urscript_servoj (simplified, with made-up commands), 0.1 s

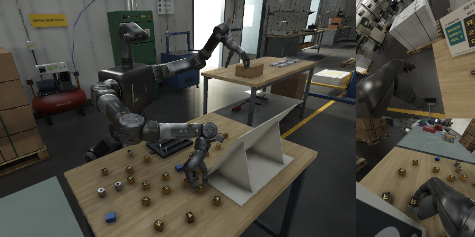R joints 83 30 -90 71 50 -112 169, 587 -321 25, 37 -23 -90, -53 -85 0, 11, tips 15 27 124, 15 63 125, 7 43 69, -9 40 61, -21 40 56. L joints 105 52 -56 86 73 -100 27, 540 339 356, 0 0 -100, -100 1 0, 96, tips 15 12 123, 21 -106 124, 4 -106 125, -13 -107 122, -28 -104 102. Torso joints 245. Base. Camera 823 -905 612, -43 79 -42, 88 46 -4
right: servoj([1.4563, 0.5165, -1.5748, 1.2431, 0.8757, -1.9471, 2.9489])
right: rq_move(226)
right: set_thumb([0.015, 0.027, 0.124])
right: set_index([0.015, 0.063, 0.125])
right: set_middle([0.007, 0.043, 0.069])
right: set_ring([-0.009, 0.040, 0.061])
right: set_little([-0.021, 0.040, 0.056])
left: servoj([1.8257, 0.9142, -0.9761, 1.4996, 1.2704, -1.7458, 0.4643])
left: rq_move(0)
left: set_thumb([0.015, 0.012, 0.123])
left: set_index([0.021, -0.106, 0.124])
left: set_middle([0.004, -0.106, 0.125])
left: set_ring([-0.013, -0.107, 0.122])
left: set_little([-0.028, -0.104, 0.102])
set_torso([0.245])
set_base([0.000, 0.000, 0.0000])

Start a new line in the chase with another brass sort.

right: servoj([1.4661, 0.5198, -1.5691, 1.2509, 0.8784, -1.9598, 2.9440])
right: rq_move(255)
right: set_thumb([0.016, 0.041, 0.120])
right: set_index([0.018, 0.049, 0.121])
right: set_middle([0.007, 0.043, 0.067])
right: set_ring([-0.009, 0.040, 0.060])
right: set_little([-0.021, 0.039, 0.054])
set_base([0.000, 0.000, -0.0002])
